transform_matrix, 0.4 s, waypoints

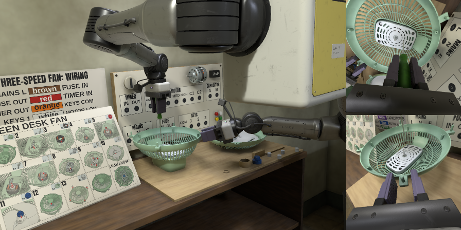R 436 -137 133, 74 62 -26, 65 -76 0, 30. L 576 -35 233, 0 0 -100, 100 1 0, 19. Base. Camera -314 591 431, 77 -60 -20, -62 -78 -6
right matrix: 0.201 0.647 0.736 0.436 0.170 -0.763 0.624 -0.137 0.965 0.000 -0.264 0.133; gripper: 0.030
left matrix: -0.006 1.000 0.000 0.576 1.000 0.006 -0.001 -0.035 -0.001 0.000 -1.000 0.233; gripper: 0.019
base: 0.000 0.000 0.000

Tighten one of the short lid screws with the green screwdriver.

right matrix: 0.201 0.647 0.736 0.436 0.171 -0.763 0.624 -0.138 0.965 0.000 -0.264 0.133; gripper: 0.022
left gripper: 0.012
